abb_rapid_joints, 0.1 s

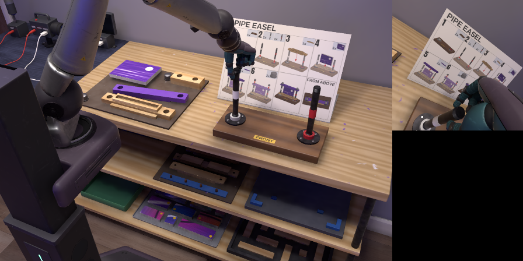R joints 63 30 28 101 13 20 -42, 505 -295 216, 0 0 -100, 98 -20 0, 14, tips 15 27 125, 17 66 126, 7 45 69, -10 42 62, -22 40 56. Torso joints 756. Base. Camera -499 -653 847, 69 35 -63, 42 -91 -4
MoveAbsJ [62.5,30.4,27.7,100.7,13.5,19.8,-42.2], vmax, fine, tool0;
g_MoveTo 13.6;
Set_thumb [14.9,26.8,124.5];
Set_index [17.1,65.6,125.8];
Set_middle [6.5,45.0,69.3];
Set_ring [-9.9,42.0,61.8];
Set_little [-21.9,40.2,56.3];
Set_torso [756.2];
Set_base [0.0,0.0,0.0];

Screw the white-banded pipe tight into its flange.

g_MoveTo 7.1;
Set_thumb [1.0,32.4,124.5];
Set_index [30.3,59.9,125.8];
Set_middle [6.5,45.0,68.4];
Set_little [-21.6,40.2,56.4];
Set_base [-0.1,-0.1,0.0];
